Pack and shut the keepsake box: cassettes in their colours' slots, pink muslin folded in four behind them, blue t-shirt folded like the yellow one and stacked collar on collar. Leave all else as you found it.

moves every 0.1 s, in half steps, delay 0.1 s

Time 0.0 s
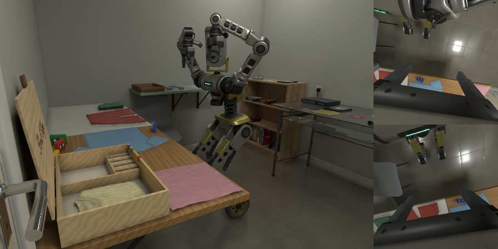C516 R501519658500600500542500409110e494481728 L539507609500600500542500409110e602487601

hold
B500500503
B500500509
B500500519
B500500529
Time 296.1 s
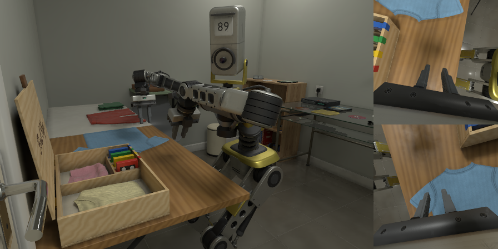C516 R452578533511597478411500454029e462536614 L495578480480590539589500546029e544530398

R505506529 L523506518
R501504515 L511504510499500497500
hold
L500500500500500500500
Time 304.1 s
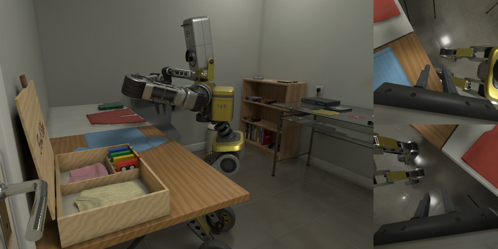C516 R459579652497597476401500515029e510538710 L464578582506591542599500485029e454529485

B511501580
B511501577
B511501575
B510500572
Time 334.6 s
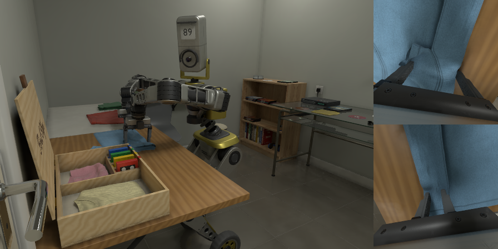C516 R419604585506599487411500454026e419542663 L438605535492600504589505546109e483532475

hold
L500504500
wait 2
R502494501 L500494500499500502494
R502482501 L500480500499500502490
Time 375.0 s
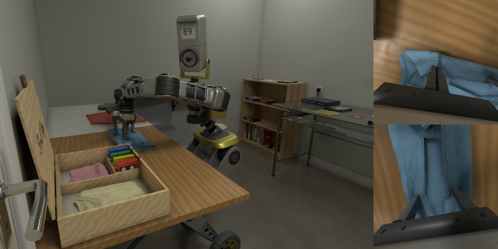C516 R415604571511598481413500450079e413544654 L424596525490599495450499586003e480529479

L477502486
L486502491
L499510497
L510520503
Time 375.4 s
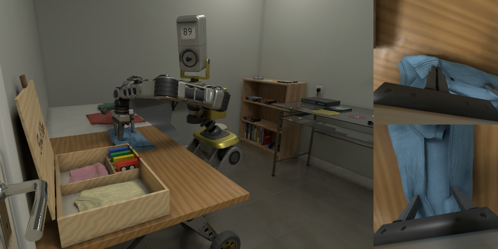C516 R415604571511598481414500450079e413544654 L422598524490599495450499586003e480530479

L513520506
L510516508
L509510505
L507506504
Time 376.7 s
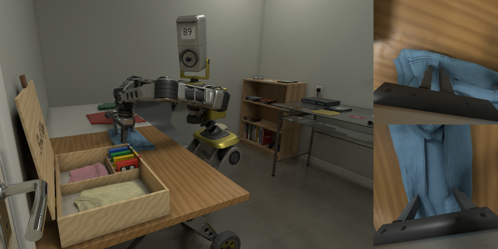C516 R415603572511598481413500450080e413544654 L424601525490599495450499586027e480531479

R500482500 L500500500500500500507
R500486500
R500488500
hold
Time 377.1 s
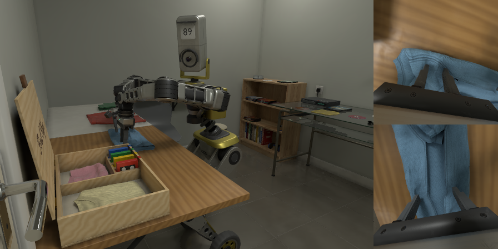C516 R415599572511598481413500450080e413543654 L424601525490599495450499586034e480531478

hold
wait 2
R500500500502500501500 L500494500
L500486500
L500478500
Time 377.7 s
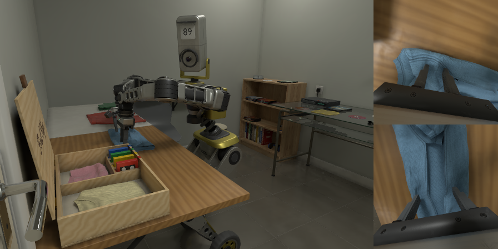C516 R415599572511598482413500450080e413542653 L424600525490599495450499586034e480531478

R499498502 L500474500
R499498504502500501500 L498472499
R499498504 L500474500500502500503
R497498501501500503500 L502484501501508498500
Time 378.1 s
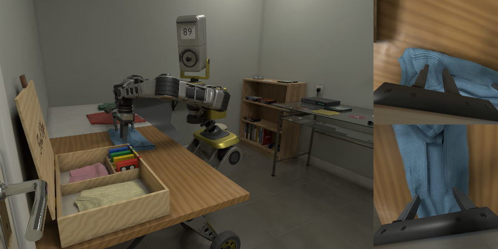C516 R415599572511598483413501450080e413542653 L424594525490599495450499586034e481528479

R497498503 L502494501499512497500
R497498503502500501500 L501496498499516496500
R496498505504500501500 L503496499501520496504
R499496504 L505496497501520498500
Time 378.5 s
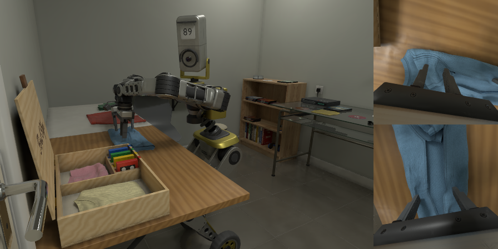C516 R414598573509598485413500450080e413542653 L425592525492600496461500592041e481528478

R498498506501500503497 L507496498499520497503
R496498505503502503500 L507496498499520496500
R496498505 L508498496501520496500
R497498503502500501500 L510498495501520496500
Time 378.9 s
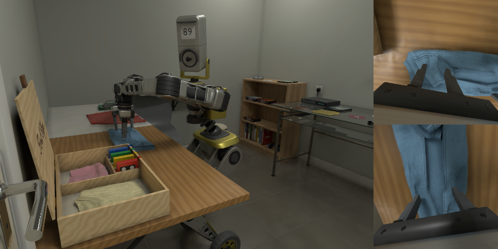C516 R414597574508599486413500451077e413541653 L426591525494600497474501597044e482528477

R496500505502500501500 L512498496499520496505
R498500506504500501500 L509498497499520497500
R498498506 L509498497501520498500
R496498505502500501500 L510498495501520496500
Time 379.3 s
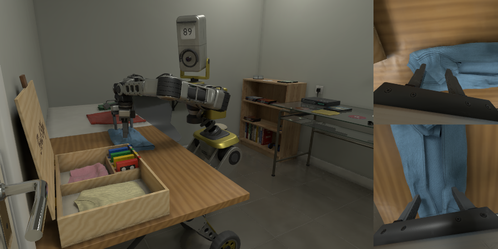C516 R413597575507599488413500451077e413541654 L428591524496600498489502599049e483529476

R496500505504500501500 L512498496501520496505
R496500505 L512500496499520496500
R496500505501500503500 L512500496499520497503
R496500505501500503500 L512498496501520498500
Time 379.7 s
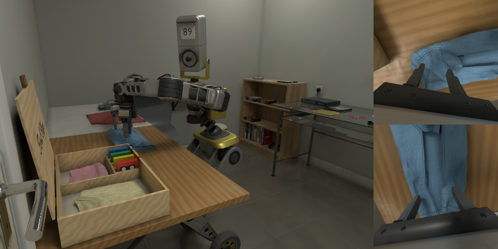C516 R412597576506599490413500451077e413541654 L431591523498600498507502600057e484529474

R498500506504500501500 L512498496501520496500
R496498505504500501500 L512500496499520496500
R496500505 L512500496499520496505e505494497
R496500505502500501500 L509500497501520498500
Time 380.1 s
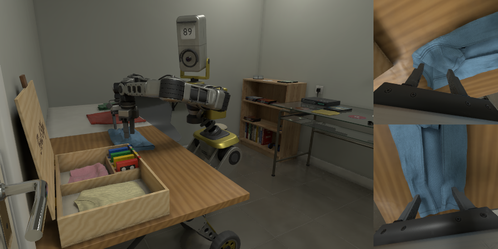C516 R411597577505600492413500450077e413541654 L434590522501600499521501598062e486529473

R498500506502500501497 L509500497501520498500
R496500505 L509500497499518496500
R496500505 L509498499499518496505
R496502505 L509500499501520498500
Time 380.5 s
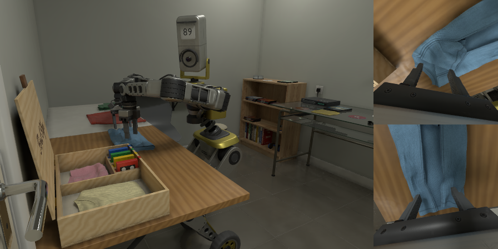C516 R411597579504600493413500451074e414541654 L436590521503600498535501594067e486529472

R496502505 L509500499501520498500
R496502505 L509500499499520497500
R496502507 L508502501499520497504
R496502507 L506502500498520499500
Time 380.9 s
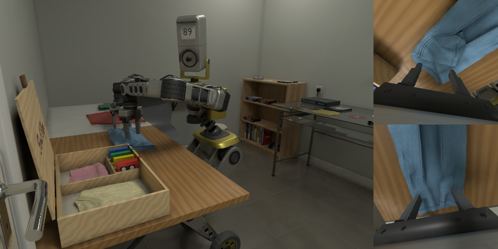C516 R410597580504600493413500450074e414541656 L438590521504600497551500586071e487530472

R496502505 L506502500498520499503
R496502505 L508502501499520497500
R496502507500500500497 L509504499501520498500
R496502507 L509506499500520500500
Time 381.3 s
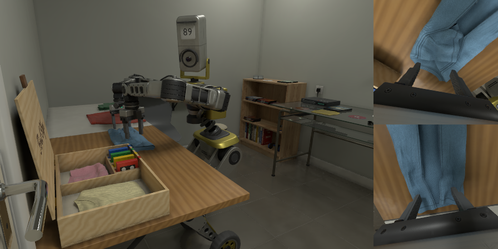C516 R409598581504600493413500451074e415542657 L439591521505600496562500578074e487531471

R496502505 L508506501498520499504
R496504505 L508506501499520497500
R496504507 L506508500499520497503
R494504506 L504510499498520499500
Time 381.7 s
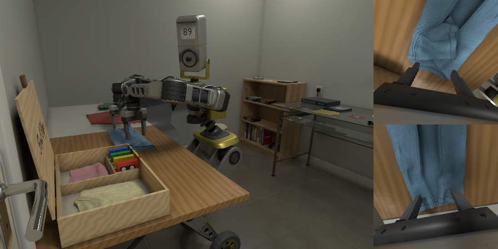C516 R408598582504600493413500451071e416542658 L441592521505600495574500568081e487531471

R494504506 L504510501498520499500
R496504505 L504508501501518498500
R498502506 L504508499501516498503
R496502505 L503510499498516499500
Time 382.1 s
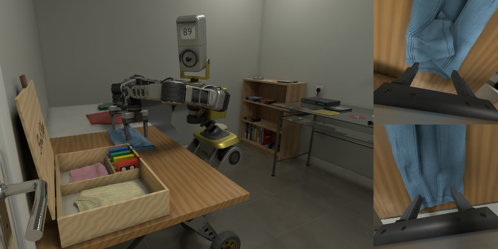C516 R407599584504600493413500451071e416543659 L442594521505600493583499556084e487533471

R496504505 L500510500498514499500
L500512500
R499502504 L500516500500502500500
L500518500
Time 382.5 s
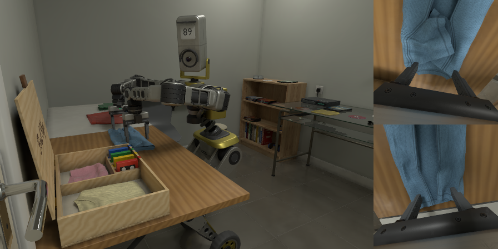C516 R406600585504600493413500451071e417543660 L442597521505600492587500549084e486534471

R497500501 L500516500
hold
R500500500 L500502500
hold
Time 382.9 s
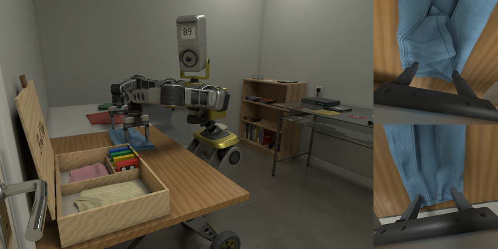C516 R406600585504600493413500451071e417543660 L442599521505600492587500549084e486535471

hold
R500504500 L500504500
R500506500 L500508500
R500508500 L500510500
R500508500 L500510500
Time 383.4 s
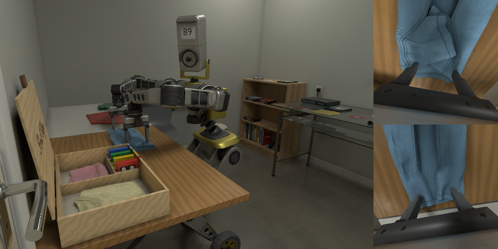C516 R406601585504600493413500451071e417543660 L442601521505600492587500549084e486536471

R500508500 L500508500
R500508500 L500508500
hold
hold
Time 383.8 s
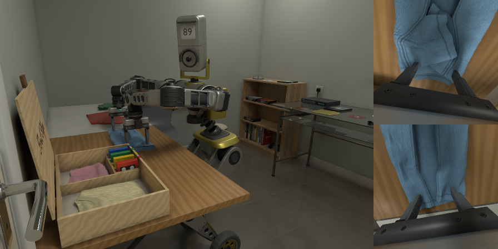C516 R406602585504600493413500451071e417544660 L442602521505600492587500549084e486537471

hold
L500502500
R500504500 L500504500
R500506500 L500504500
R500506500 L500504500
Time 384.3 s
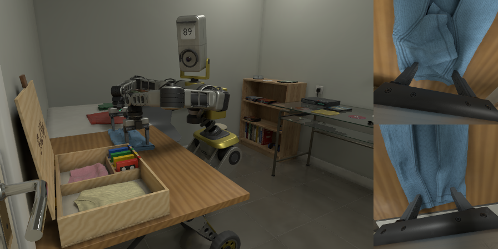C516 R406603585504600493413500451071e416544660 L442603521505600492587500549084e486537471

R500506500500500500497 L500504500
R501506498500500500509 L500506500
R501506498 L500506500
R500506500 L501506498
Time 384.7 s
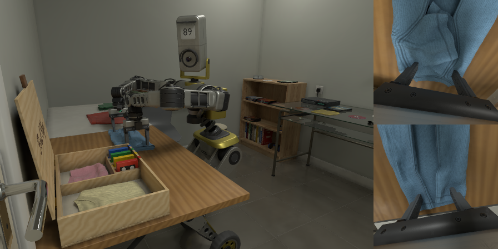C516 R406604585504600493413500451070e416544660 L442604521505600492587500549084e485538471

L501506498
R500504500 L500506500
R500506500 L500506500
R500508500
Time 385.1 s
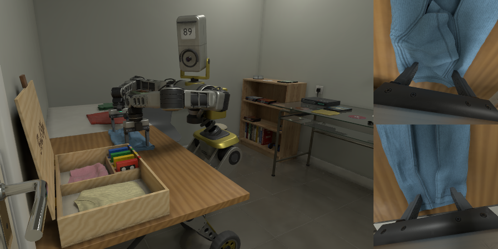C516 R406604585504600493413500451070e416544660 L442605521504600492587500549084e486538471

L501508498
hold
R499506497501500498504 L503506499
R497508497501496498500 L506506500501496498500
R494508494501492498505 L510506501501492498500
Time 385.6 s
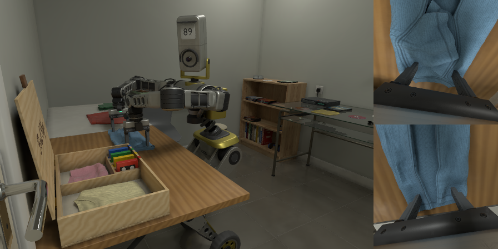C516 R406604584504600493414500449078e416545659 L443605521505600493586500551084e486538470

R490506491501490498500 L514506502500490500500
R487508487501488498504 L518506504500488500500
R484508484500484500500 L522506505499484497500
R482506479500480500505 L525506508499480497500
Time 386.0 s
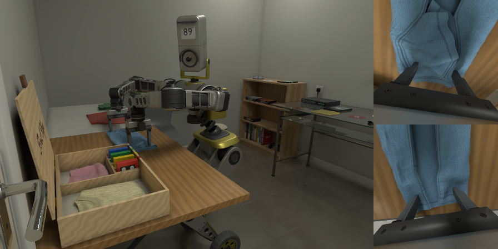C516 R403604582504600493419499442081e414544656 L446605522505600493581500558084e487538469

R480506477501478498500 L527506509501478498500
R479506474501478498500 L528506511501478498500
R480506470501476498500 L527506513501476498500
R481506468503474499500 L527506513501474498500
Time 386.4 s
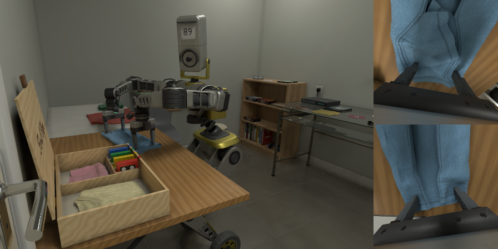C516 R398604575506600494431500427085e411544650 L452605524506600494569500573084e488538469

R481506468502474501500 L527506513501474498500
R481506468500476500500 L527506515501476498500
R481506467501476498500 L526506517501476498500
R484506465501476498500 L525506519501474498500
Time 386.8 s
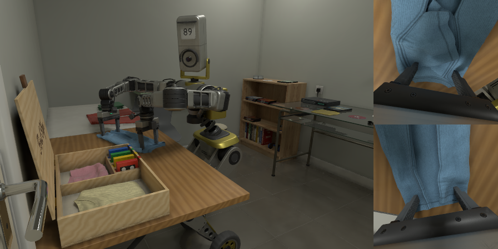C516 R395604569506600496444500417085e408544641 L456605527507600495556500583084e488537468

R487506464500474500500 L523506520501474498500
R489506463500474500500 L521506520501476498500
R490506461501476498500 L518506521501476498500
R492506461501476498500 L518506521501476498500
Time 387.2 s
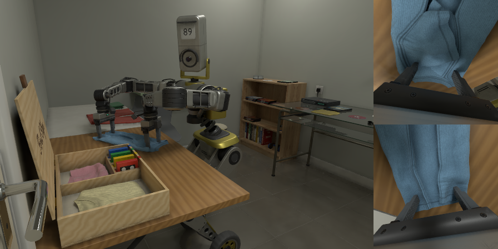C516 R392604560507600497462500407085e406545632 L461605532508600497538500593084e487537469

R493506462501474498500 L518506523501476498500
R494506460502474501500 L516506522501474498500
R495508458502476501500 L513506523501474498500
R497508459501476498500 L513506523501476498500
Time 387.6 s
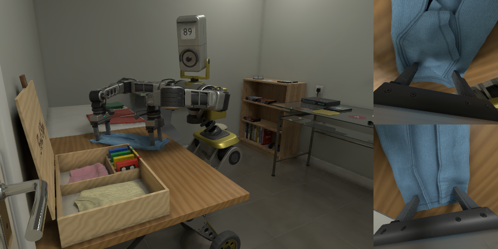C516 R390604552507600498478500403085e405545623 L463605536508600498522500598084e485537471

R499506460501474498500 L511506525501476498500
R500508460502474501500 L509506524501476498500
R503508459502476501500 L507506523501476498500
R505508459501476498500 L507506523501474498500
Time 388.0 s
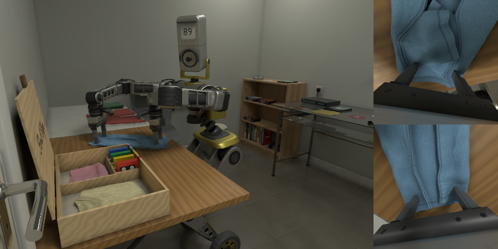C516 R390604543508600500498500400085e405546613 L465605541509600500502500600084e483537474

R505508459501474498500 L505506525501474498500
R505508459502474501500 L503506524502476501500
R507508458502476501500 L501506523502476501500
R511508459502476501500 L501504523501474498500
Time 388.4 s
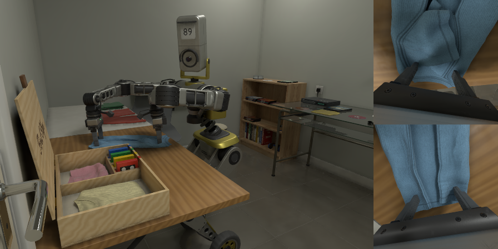C516 R391604535508600501515500401085e407546603 L466605546508600502486500599084e480536477

R511508459501474498500 L498506525501474498500
R513508460501474498500 L496506524501476498500
R515508461502476501500 L495504522503476499500
R514508465502478501500 L496506520502478501500
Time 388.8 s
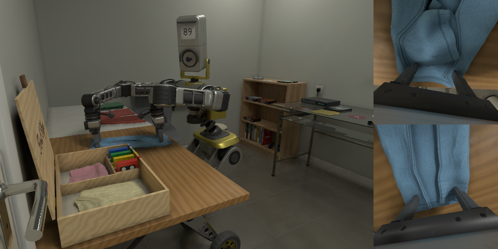C516 R394604526507600503532500405085e410546594 L465605551509600503468500595084e477536480

R514510469502480501500 L494506517500480500500
R513508473501482498500 L493506515500482500500
R512508477501484498500 L494506513502484501500
R510508482502488501500 L495506509503488499500
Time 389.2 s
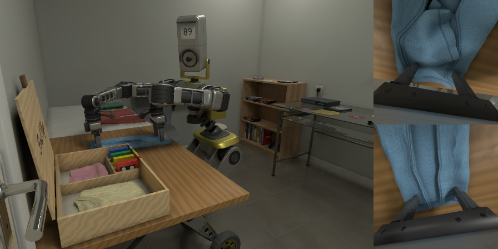C516 R396604520507600503545500411085e413547587 L464605554507600504455500589084e476536482

R509508486502492501500 L496506507501492498500
R505508491502494501500 L498506506500494500500
L499506504
hold
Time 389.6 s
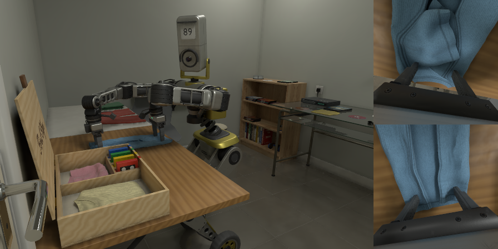C516 R397604518506600504549500413085e414547585 L463605555507600504451500587084e475536483

hold
R502498501 L500496500
R502488501 L500486500
R500476500 L500474500
R500468500500500500497 L500464500
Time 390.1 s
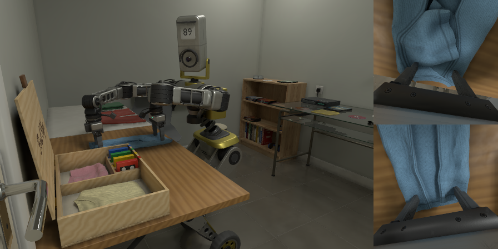C516 R397603518507600504549501413086e414545585 L463603555508600505451500587084e476534483

R500474500501504498500 L500464500
R498484499501510498500 L498468499502504501497
R497492501501516498500 L496476494501512503497
R496494505499522496497 L493482489503518505500
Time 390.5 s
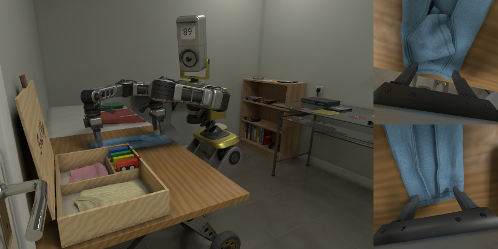C516 R397597518508600504544500410083e414543585 L463595555507600505454499589081e477531482

R492496510499524496500 L489484482504524508500
R488496511501526496497 L486484472504526508496
R487498513501526496500 L483486463504526508500
R484498516499526496497 L478488457504526508500
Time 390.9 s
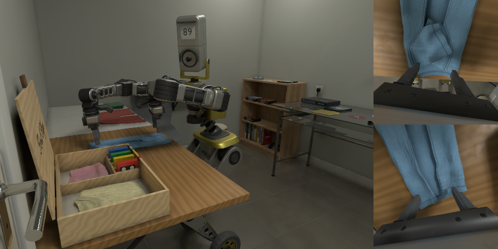C516 R395596521512599502524500403077e413543587 L460591548502600507473494596077e482531476

R481498519499528496500 L473488453504526508500
R481498519501528496497 L471490448502526507496
R479498518501526496500 L467492445502526507500
R479498518499526496497 L464492444504526508497
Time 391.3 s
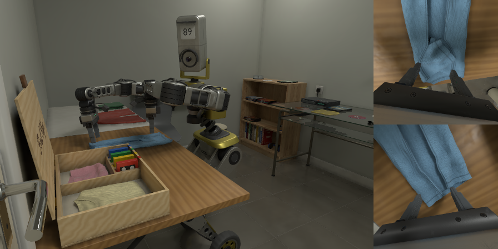C516 R391596524515599500506499400071e411544591 L455589539499600509491491599073e489534468

R482498517499526496500 L461494445504526508500
R482500517501526496497 L461496447504526508500
R482500515501526496500 L462496450503526509500
R485498514499526496497 L460496455503528509496
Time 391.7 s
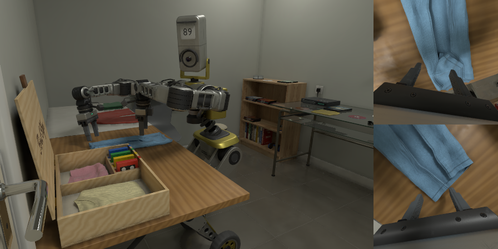C516 R387596528518598497485500401065e410544595 L446587527495599513511487599070e495537463

R488498511499526496500 L458498461502528507500
R491500508501528496497 L456498467502526507497
R494500504499528496500 L456500475503526509500
R499500502499526496500 L456502479503526509497
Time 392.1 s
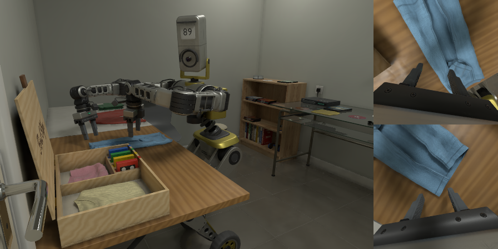C516 R385595530520598493465500406059e409545598 L437587518493598517532486594063e495540463

R500502500500526494500 L456504481504526508500
R501502498498526493496 L456508481506526508500
R501502498498526493500 L456510481506526508500
R501502498500526494500 L456510481503526509495
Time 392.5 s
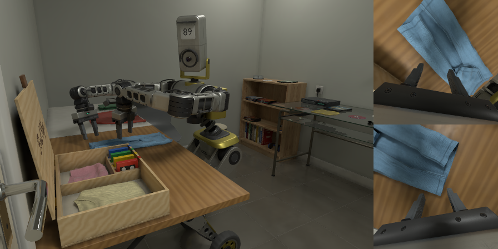C516 R385595530522597487446501416055e408546600 L427588514490597522551486585060e492544464

R501504498498526493500 L456514481503526509500
R501506498497526495496 L455516483503526509497
R501506498497526495500 L455518483504526508500
R501504498498524493500 L453518483504526508500
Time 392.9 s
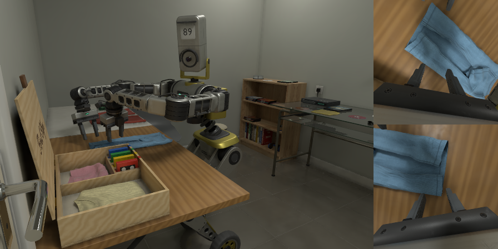C516 R385596530524595482431503428051e407547603 L417591510489596527568487572052e488547468

R501506498500524494500 L455518483504524508500
R501506498499522496497 L458518486504522508496
R500506500499520496500 L464518488504520508500
R498504499497518495500 L468518489502518507500
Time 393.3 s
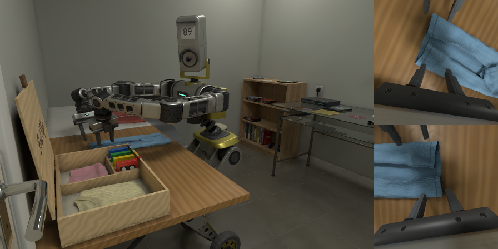C516 R385598530524594476418506443048e406548606 L406596506490594533581489557048e482550473

R501504498499514496500 L471514491502514507500
R501504498499512496500 L475510494503512505500
R501504498499510497500 L481510494501510503500
R498502499500508500497 L487508496499506502497
